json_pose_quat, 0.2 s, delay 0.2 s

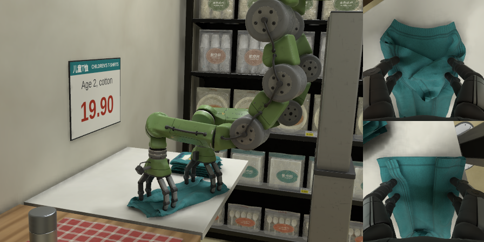R 324 -72 19, 0 -1 -100, -90 43 0, 109, tips 18 -63 147, 18 63 146, -18 62 147, -18 -63 147. L 423 140 19, 0 0 -100, 90 -43 0, 98, tips 18 57 147, 18 -57 146, -18 -57 147, -18 57 147. Base. Camera -55 1370 544, 30 -93 -19, -95 -31 3
{"right": {"position": [0.324, -0.072, 0.019], "rotation": [0.003, 0.535, -0.845, 0.003], "gripper": 0.109, "thumb": [0.018, -0.063, 0.147], "index": [0.018, 0.063, 0.146], "middle": [-0.018, 0.062, 0.147], "ring": [-0.018, -0.063, 0.147]}, "left": {"position": [0.423, 0.140, 0.019], "rotation": [0.001, 0.845, 0.535, 0.000], "gripper": 0.098, "thumb": [0.018, 0.057, 0.147], "index": [0.018, -0.057, 0.146], "middle": [-0.018, -0.057, 0.147], "ring": [-0.018, 0.057, 0.147]}, "base": [0.000, 0.000, 0.000]}

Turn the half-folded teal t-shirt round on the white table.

{"right": {"position": [0.321, -0.070, 0.018], "rotation": [0.003, 0.508, -0.861, 0.003], "gripper": 0.110, "middle": [-0.018, 0.063, 0.147]}, "left": {"position": [0.432, 0.136, 0.018], "rotation": [0.001, 0.860, 0.510, -0.001], "gripper": 0.099, "thumb": [0.018, 0.057, 0.146], "index": [0.018, -0.057, 0.147], "middle": [-0.018, -0.056, 0.146], "ring": [-0.018, 0.057, 0.146]}}
